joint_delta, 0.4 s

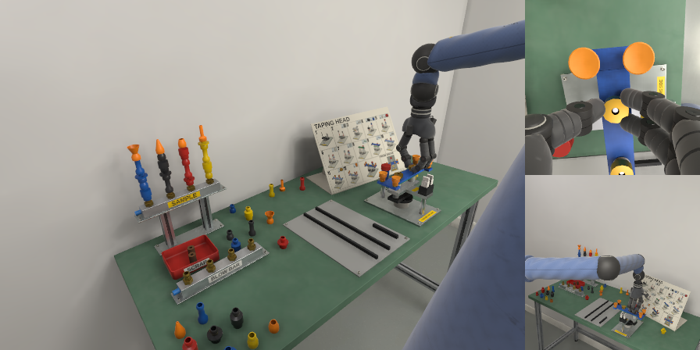R joints 111 60 -123 90 -76 10 -66, 768 -581 1007, 0 0 -100, -100 -7 0, 15, tips 0 -19 176, 15 18 177, -15 19 177. Torso joints 771. Base. Camera 40 272 1495, 84 -32 -44, -39 -92 -7

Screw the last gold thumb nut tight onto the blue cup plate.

R491502515497491498676485t500528486i500479491m500478491 T501 B500500500
